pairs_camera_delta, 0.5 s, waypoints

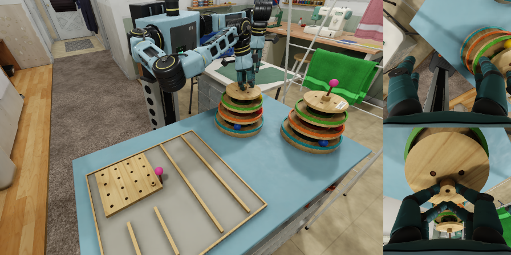R 237 -178 765, 31 79 53, 37 -61 70, 21, tips 18 -17 130, 19 20 131, -19 5 127, -19 -6 127. L 297 -308 887, 3 77 63, -23 62 -75, 112, tips 19 66 131, 19 -66 131, -19 -66 131, -19 66 131. Base. Camera 555, -3 -77 -63

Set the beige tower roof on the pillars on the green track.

R: position x=+1 y=+4 z=+3 rotation rx=+0.1 ry=-0.1 rz=+0.0 grip=-15 thumb thumb_x=+1 thumb_y=+17 thumb_z=-7 index index_x=+0 index_y=-28 index_z=-12 middle middle_x=+0 middle_y=-14 middle_z=-8 ring ring_x=+0 ring_y=+15 ring_z=-8 | L: position x=+1 y=+0 z=+0 rotation rx=+0.1 ry=+0.0 rz=+0.0
